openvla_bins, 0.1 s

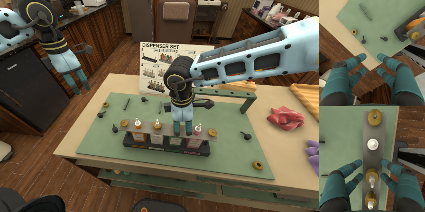R 84 75 450, 15 68 72, -7 73 -67, 41, tips 18 -28 131, 19 28 131, -19 29 131, -19 -29 131. L -292 -72 452, -1 67 74, 67 55 -49, 23, tips 19 19 131, 19 -20 131, -19 -20 131, -19 20 131. Base. Camera 547, 0 -67 -74

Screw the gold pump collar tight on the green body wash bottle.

127 127 130 128 101 97 92 128 128 128 128 128 128 128 128 128 128 128 128 128 128 128 128 128 128 52 128 128 128 128 128 128 128 128 128 128 128 128 128 128 128
